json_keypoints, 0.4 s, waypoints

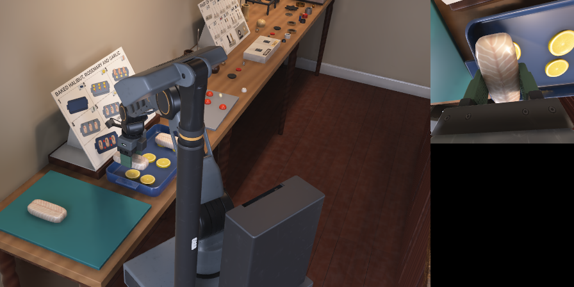R 515 -47 971, 6 4 -100, 43 -90 -1, 50. Base. Camera -683 676 1993, 61 -56 -56, -64 -76 6
{"arm": {"points": [508.0, -51.5, 1090.8, 500.2, -15.4, 971.3, 530.4, -78.8, 970.8]}, "base": [0.0, 0.0, 0.000]}

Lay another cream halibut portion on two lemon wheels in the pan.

{"arm": {"points": [534.7, -147.9, 1078.4, 528.8, -116.6, 958.6, 554.9, -172.7, 958.7]}}
